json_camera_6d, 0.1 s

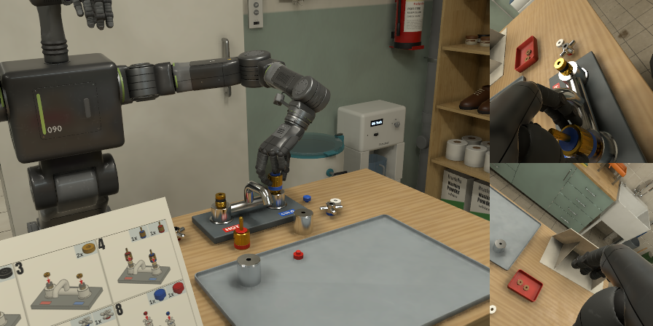R -280 -275 965, 3 94 34, 47 29 -84, 96, tips 15 -12 123, 21 106 124, 4 106 125, -13 107 122, -28 104 102. L 72 37 1235, 3 94 34, 81 -22 54, 30, tips 13 -22 124, 25 -67 125, 7 -68 125, -10 -43 56, -22 -42 51. Camera 1402, -4 -94 -34
{"right": {"position": [-0.280, -0.275, 0.965], "rotation": [0.884, -0.186, 0.428, 0.466, 0.286, -0.838], "gripper": 0.096, "thumb": [0.015, -0.012, 0.123], "index": [0.021, 0.106, 0.124], "middle": [0.004, 0.106, 0.125], "ring": [-0.013, 0.107, 0.122], "little": [-0.028, 0.104, 0.102]}, "left": {"position": [0.072, 0.037, 1.235], "rotation": [-0.581, -0.263, 0.770, 0.813, -0.225, 0.537], "gripper": 0.030, "thumb": [0.013, -0.022, 0.124], "index": [0.025, -0.067, 0.125], "middle": [0.007, -0.068, 0.125], "ring": [-0.010, -0.043, 0.056], "little": [-0.022, -0.042, 0.051]}}

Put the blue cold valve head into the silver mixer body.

{"right": {"position": [-0.280, -0.276, 0.966], "rotation": [0.885, -0.186, 0.427, 0.465, 0.284, -0.839], "gripper": 0.096, "thumb": [0.015, -0.012, 0.123], "index": [0.021, 0.106, 0.124], "middle": [0.004, 0.106, 0.125], "ring": [-0.013, 0.107, 0.122], "little": [-0.028, 0.104, 0.102]}, "left": {"position": [0.072, 0.037, 1.236], "rotation": [-0.879, -0.136, 0.458, 0.476, -0.323, 0.818], "gripper": 0.033, "thumb": [0.014, -0.023, 0.124], "index": [0.025, -0.070, 0.125], "middle": [0.007, -0.071, 0.125], "ring": [-0.011, -0.043, 0.056], "little": [-0.021, -0.041, 0.051]}}
